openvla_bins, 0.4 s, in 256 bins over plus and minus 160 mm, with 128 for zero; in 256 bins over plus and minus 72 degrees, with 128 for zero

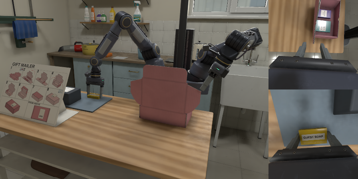R -263 39 1371, -7 98 16, -94 -12 32, 84. L 308 -16 912, -41 77 48, 43 -31 85, 45. Base. Camera 498, 1 -95 -32

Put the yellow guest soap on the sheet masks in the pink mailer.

130 79 115 128 128 128 172 128 128 128 128 128 128 105 128 128 128
